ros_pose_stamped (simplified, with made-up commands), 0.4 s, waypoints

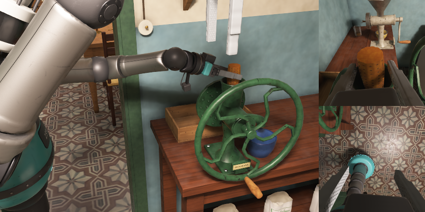R 441 -108 584, 0 0 -100, 0 -100 0, 80. L 664 252 355, 92 12 -37, 13 -99 0, 54. Camera 195 -621 743, 21 86 -46, 97 -25 -3
right_pose: {position: {x: 0.4413, y: -0.1079, z: 0.5838}, orientation: {x: -1.000, y: 0.000, z: -0.001, w: 0.000}}
right_gripper: {position: 0.0800}
left_pose: {position: {x: 0.6640, y: 0.2525, z: 0.3554}, orientation: {x: -0.827, y: -0.053, z: -0.558, w: 0.037}}
left_gripper: {position: 0.0541}

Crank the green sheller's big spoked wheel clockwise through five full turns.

right_pose: {position: {x: 0.4414, y: -0.1079, z: 0.5838}, orientation: {x: -1.000, y: 0.000, z: -0.001, w: 0.000}}
left_pose: {position: {x: 0.6498, y: 0.2505, z: 0.3622}, orientation: {x: -0.828, y: -0.054, z: -0.557, w: 0.038}}
left_gripper: {position: 0.0800}
